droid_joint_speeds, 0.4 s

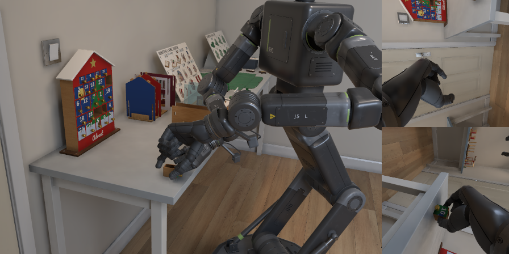R joints 36 9 -90 90 -26 -70 22, 422 58 24, 69 -40 -60, 50 86 0, 13, tips 15 26 124, 15 64 125, 6 43 72, -10 40 64, -21 39 57. L joints 28 72 -38 102 79 -30 -67, 518 376 200, 66 23 -71, -34 94 -1, 28, tips 15 -17 124, 15 -76 125, 6 -44 74, -10 -40 66, -22 -39 59. Torso joints 375. Base. Camera 672 1113 587, -25 -90 -35, -96 26 3

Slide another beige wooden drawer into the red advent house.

[0.07, 0.15, 0.06, 0.29, 0.09, -0.07, -0.13, 1.00, 0.000, 0.000, 0.000, 0.000, 0.000, 0.000, 0.000, 0.001, -0.010, 0.000, 0.000, -0.011, 0.000, 0.000, -0.007, 0.00, 0.00, 0.00, 0.00, -0.01, 0.00, 0.01, 0.71, 0.000, 0.000, 0.000, 0.000, 0.000, 0.000, 0.000, 0.000, 0.000, 0.000, 0.000, 0.000, 0.000, 0.000, 0.000, 0.000, 0.000, 0.000, 0.000]
